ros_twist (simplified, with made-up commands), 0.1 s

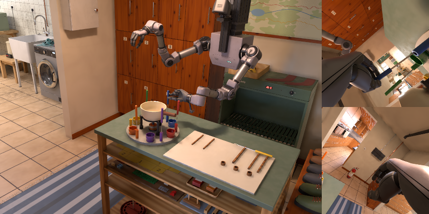R 644 -406 500, 46 -2 -89, 89 9 45, 30, tips 15 25 125, 22 69 125, 5 70 125, -11 40 66, -27 38 59. L 652 -35 205, 74 -67 0, 67 74 7, 9, tips 15 -34 125, 21 -58 125, 5 -58 126, -12 -43 56, -28 -40 51. Base. Camera 1959 1196 931, -65 -65 -41, -72 70 3

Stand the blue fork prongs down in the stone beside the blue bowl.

right_twist: {linear: {x: 0.000, y: 0.000, z: 0.000}, angular: {x: 0.00, y: 0.00, z: 0.00}}
right_gripper: {position: 0.030}
right_thumb: {thumb_x: 0.000, thumb_y: 0.000, thumb_z: 0.000}
right_index: {index_x: 0.000, index_y: 0.000, index_z: 0.000}
right_middle: {middle_x: 0.000, middle_y: 0.000, middle_z: 0.000}
right_ring: {ring_x: 0.000, ring_y: 0.000, ring_z: 0.000}
right_little: {little_x: 0.000, little_y: 0.000, little_z: 0.000}
left_twist: {linear: {x: 0.000, y: 0.000, z: 0.000}, angular: {x: 0.00, y: 0.00, z: 0.00}}
left_gripper: {position: 0.010}
left_thumb: {thumb_x: 0.000, thumb_y: 0.000, thumb_z: 0.000}
left_index: {index_x: 0.000, index_y: 0.000, index_z: 0.000}
left_middle: {middle_x: 0.000, middle_y: 0.000, middle_z: 0.000}
left_ring: {ring_x: 0.000, ring_y: 0.000, ring_z: 0.000}
left_little: {little_x: 0.000, little_y: 0.000, little_z: 0.000}
cmd_vel: {linear: {x: 0.000, y: 0.000}, angular: {z: 0.00}}
